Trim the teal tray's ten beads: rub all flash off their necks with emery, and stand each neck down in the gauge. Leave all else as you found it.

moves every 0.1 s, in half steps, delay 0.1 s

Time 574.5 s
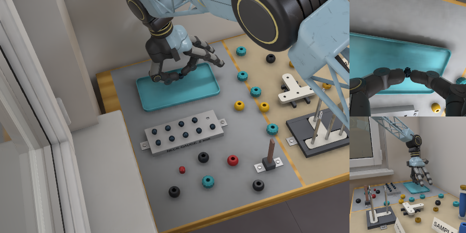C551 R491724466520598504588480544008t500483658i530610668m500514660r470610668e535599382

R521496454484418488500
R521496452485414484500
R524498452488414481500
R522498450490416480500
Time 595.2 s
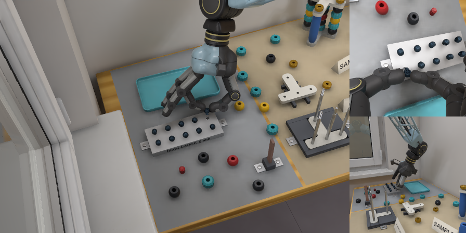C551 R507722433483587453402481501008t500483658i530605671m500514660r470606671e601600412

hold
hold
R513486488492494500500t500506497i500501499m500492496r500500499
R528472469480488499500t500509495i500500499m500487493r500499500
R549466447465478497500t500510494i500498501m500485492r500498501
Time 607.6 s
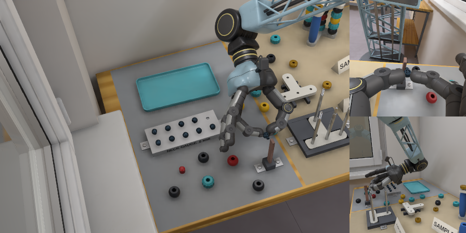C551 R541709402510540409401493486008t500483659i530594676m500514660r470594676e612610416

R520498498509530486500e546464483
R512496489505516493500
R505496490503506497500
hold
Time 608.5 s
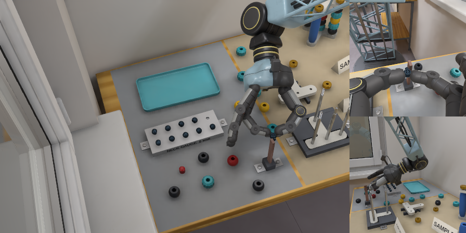C551 R544708401500545411400500501008t500483659i530594676m500514660r470594676e618604413

R499510496
R497518497
R497524497
R500528497
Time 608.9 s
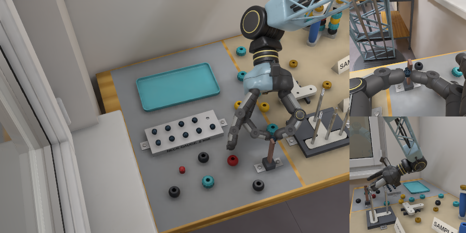C551 R543712400500545411400501501008t500483659i530594676m500514660r470594676e618605414

R501528499
R501522501
R501514504
R503500503
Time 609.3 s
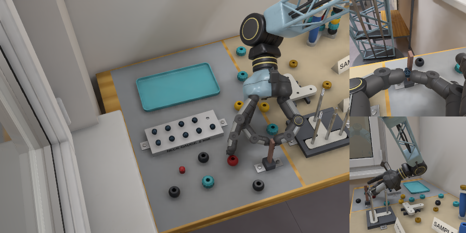C551 R543716400500545411400501501007t500483659i530594676m500514660r470594676e617608416

R501486501
R500472500
R500466500
R501468499
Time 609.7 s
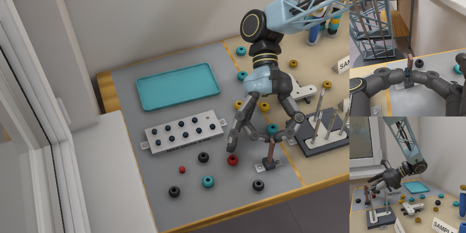C551 R544711400500545411400500500007t500483659i530594676m500514660r470594676e618605414

R500478497
R497492497
R497506497
R497518497
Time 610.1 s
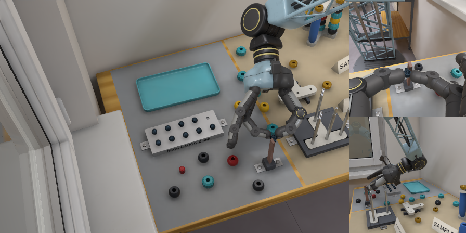C551 R543709400500545411400501500008t500483659i530594676m500514660r470594676e618603413

R499524499
R500528497
R500528497
R501522501t500510493m500485492
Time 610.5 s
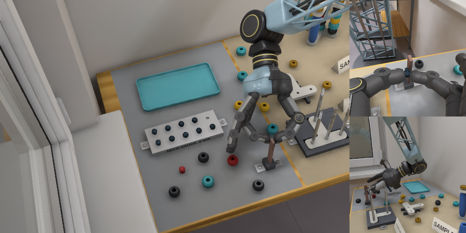C551 R543715400500545411400500501007t500483659i530594676m500514660r470594676e617607415

R503514503
R503500503
R501484501
R501472501
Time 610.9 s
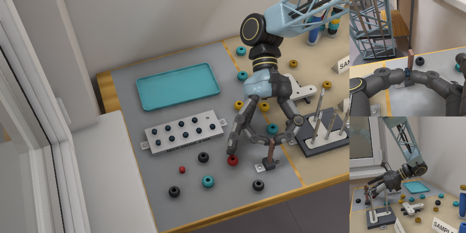C551 R544716400500545411400501501008t500483659i530594676m500514660r470594676e617608415

R500466500
R500470500
R500478497
R499492496
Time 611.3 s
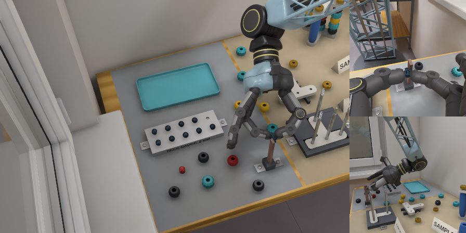C551 R544709400500546411400500500008t500483659i530594676m500514660r470594676e618604413

R497506494
R497518497
R499524499
R499528499
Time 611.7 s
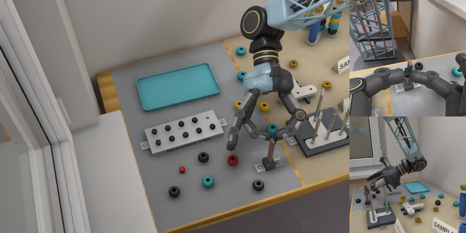C551 R543712400500545411400501500008t500483659i530594676m500514660r470594676e617605414

R499528499
R501522501
R503514503
R503500503
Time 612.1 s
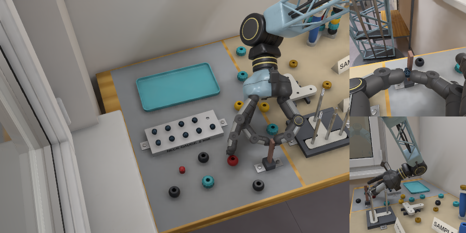C551 R544716400500545411400501501008t500483659i530594676m500514660r470594676e617608415

R501486501
R500472500
R500466500
R501470501
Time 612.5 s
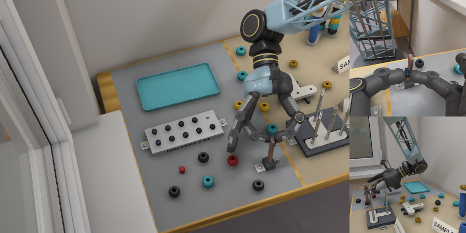C551 R544712400500545411400500500008t500483659i530594676m500514660r470594676e617606414

R500480503
R498488504
R498494504
hold
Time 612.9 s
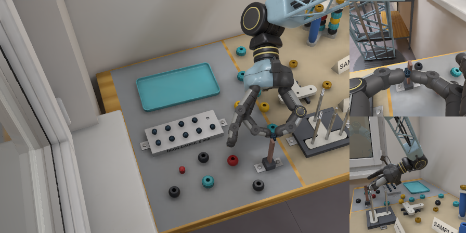C551 R543708401500546411400500501008t500483659i530594676m500514660r470594676e618603413

R501498501
hold
hold
hold
R500500494504500502500
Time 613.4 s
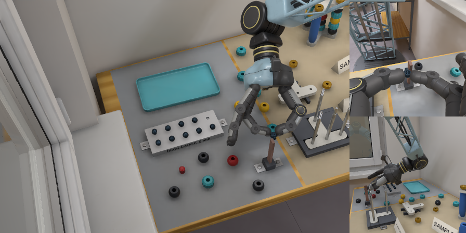C551 R544708401500545411400500501008t500483659i530594676m500514660r470594676e618603413

R499500490507500502500
R496504490506500500500
R496510493
R499518496
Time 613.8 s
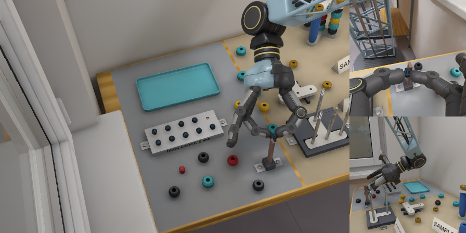C551 R543709400500548413400500500008t500483659i530594676m500514660r470594676e618601412

R500524497
R500530497
R500530497
R501522501
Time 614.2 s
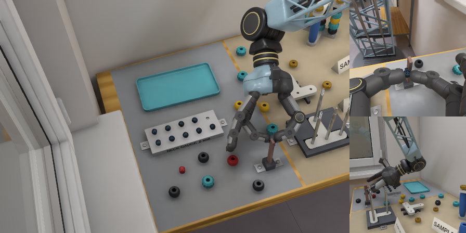C551 R543714400500548412400500501008t500483659i530594676m500514660r470594676e617605414

R501514504
R503500503e507502502
R501484501e509494498
R500470500
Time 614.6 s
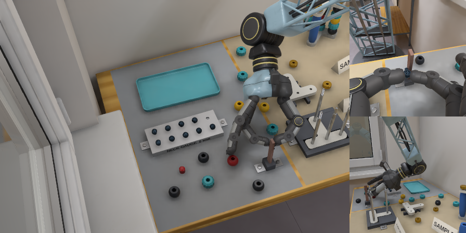C551 R544716400500548412400500500008t500483659i530594676m500514660r470594676e618605414

R500466500
R499470499
R499478499
R497492497
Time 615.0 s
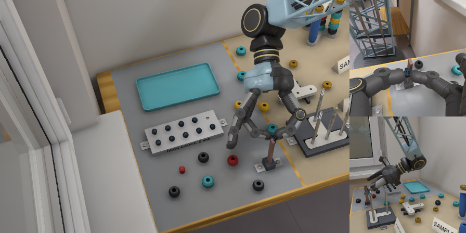C551 R543709400499549413400500501008t500483659i530594676m500514660r470594676e618601412

R499506496
R499518496
R499526499
R499528499
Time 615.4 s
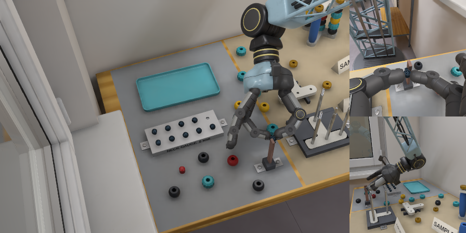C551 R543710400500548413400500501008t500483659i530594676m500514660r470594676e618602413

R499528499
R500522500
R503514503
R503500503
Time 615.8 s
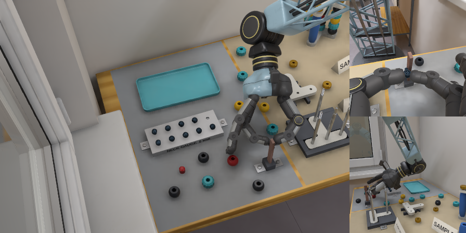C551 R543716400500548412400500500008t500483658i530594676m500514660r470594676e617606414

R501486501
R500472500
R500466500t500511493m500486493
R500468500
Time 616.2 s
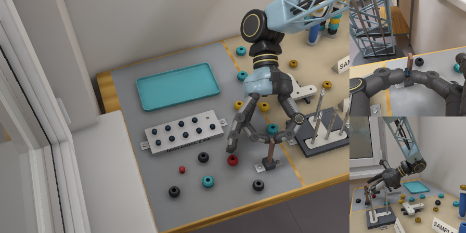C551 R543713400500548412400500501008t500483658i530594676m500514660r470594676e618604414

R499478499
R497492497
R497506494
R499518496
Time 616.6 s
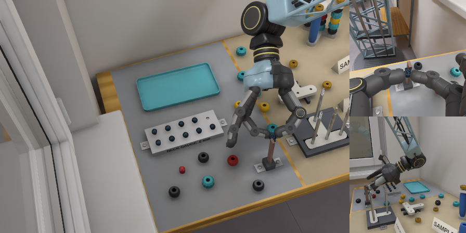C551 R543709400500549413400500501007t500484658i530594676m500514661r470594676e618601412

R497526497
R499530499
R500528497
R500524500
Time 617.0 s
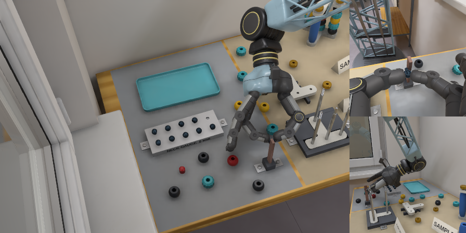C551 R543714400500548412400500500008t500484658i530594676m500514661r470594676e617605414

R503516503t500510494m500485491
R503500503
R501484501
R500472500
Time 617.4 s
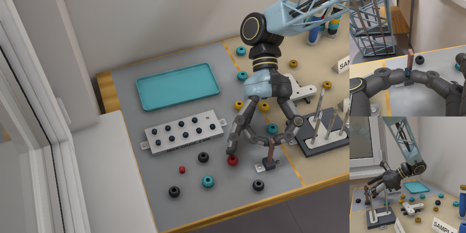C551 R543716400500548412400500500007t500484658i530594676m500514661r470594676e617605414

R500466500
R501470501
R501478501
R500488503
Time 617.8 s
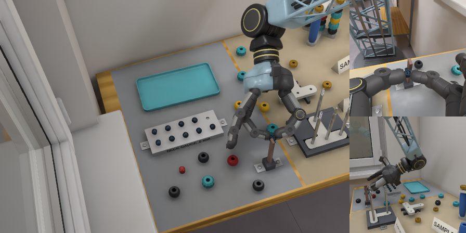C551 R544709400499549413400500501007t500484658i530594676m500514661r470594676e618601412

R500494503
hold
hold
hold
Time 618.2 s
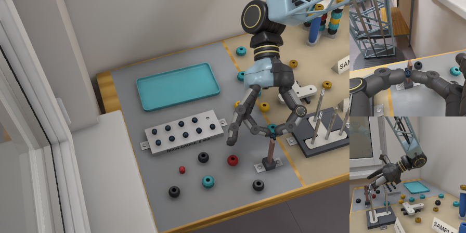C551 R544708401500548413400500501007t500484658i530594676m500514661r470594676e618601412

R500500500505492512500
R503502500510484526500
R503502500513480532500
R504502502512480535500
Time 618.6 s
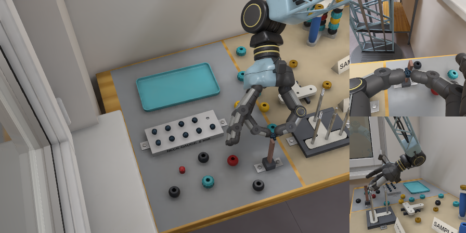C551 R544709401500553415402485491007t500484658i530594676m500514661r470594676e621600411

R503502500509480537500
R504502499508482539500
R504504502507484537500e548520502
R504504502505484536500
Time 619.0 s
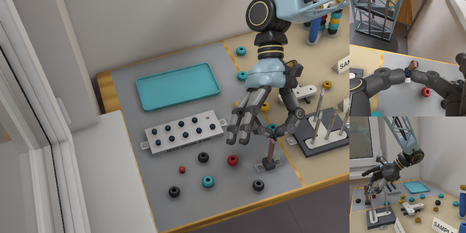C551 R544709401497558419410463477007t500484658i530594676m500514661r470594676e627601411

R504502502501486531500
R501502499500490527500
R500502500499494517500t500509494m500484490
hold
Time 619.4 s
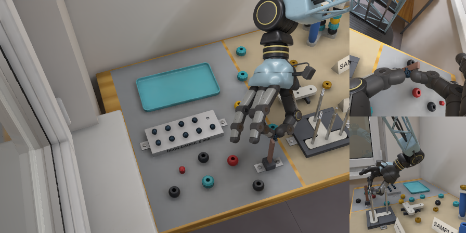C551 R545710401492558419423445468007t500484658i530594676m500514661r470594676e636606412

R500500500
hold
hold
hold
R498494507
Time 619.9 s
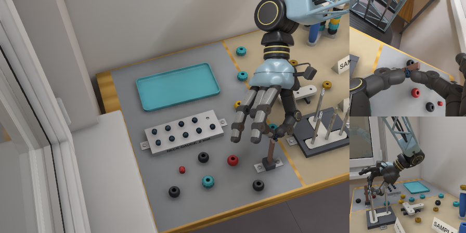C551 R545710401492558419423444468008t500484658i530594676m500514661r470594676e637607412

R495490512500500497500
R490492509496500487500
R487498501491498475500
R485502498487498468500
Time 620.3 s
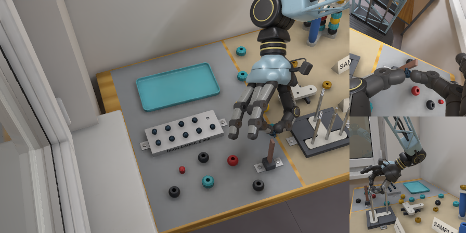C551 R544708403495557418420448469008t500484658i530594676m500514661r470594676e634607413

R483502496485500465500
R482502495482500462500
R482500495481502461500
R483500496481504464500
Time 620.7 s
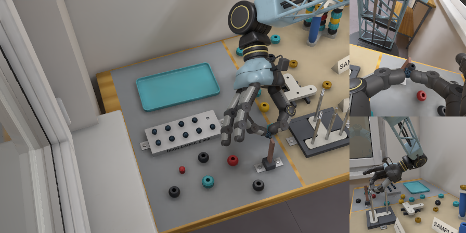C551 R540708402510544411408471475008t500484658i530594676m500514661r470594676e616611417

R488502495482504468500
R493502490487502480500
R501498486493502490500
hold
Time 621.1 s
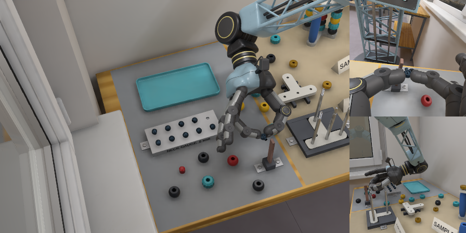C551 R538708400514533407403484480008t500484658i530594676m500514661r470594676e609615418

hold
R499500499
hold
R500500500
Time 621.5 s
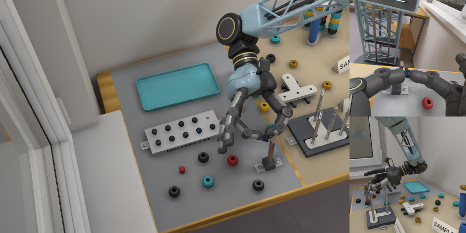C551 R539708399514533407403484480008t500484658i530594676m500514661r470594676e609615418

hold
hold
R504500496499506499500
R507502493499510499500
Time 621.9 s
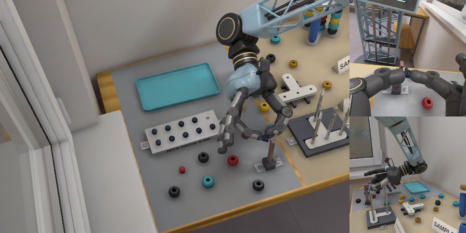C551 R539708399513532406403485482008t500484658i530595676m500514661r470594676e610615418

R509508495500508500500
R504516496
R501528499
R501540499
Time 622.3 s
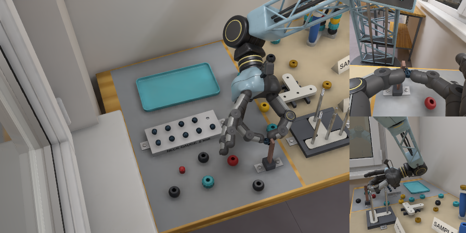C551 R540711398509532406402485485008t500484658i530594676m500514661r470594676e612615418

R501544499
R501542499t500509495m500483489
R499534499
R496522501
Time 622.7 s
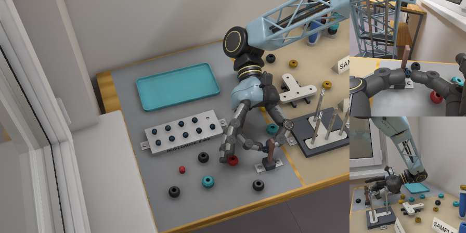C551 R540720399509532406402485485007t500484658i530594676m500514661r470594676e610623421

R497498503
R499476501
R500456500
R500446500
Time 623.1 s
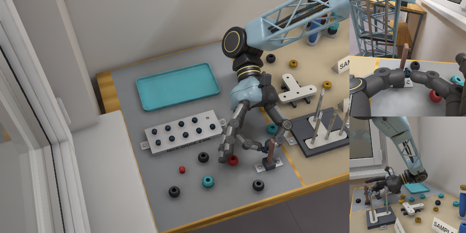C551 R539716399509532406402485485007t500483659i530594676m500514660r470594676e610620420

R501450499
R503464497
R504488499
R503510497
